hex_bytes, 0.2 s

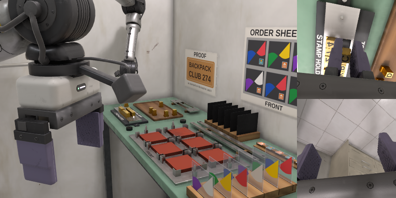R -106 156 338, 0 100 0, -35 0 -94, 94. L -125 365 1417, -13 94 31, 92 0 39, 16. Base. Camera 1326, 0 25 97, 100 2 0

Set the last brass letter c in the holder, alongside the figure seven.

8008008008008008000007B47FF872800800800FFD800800800
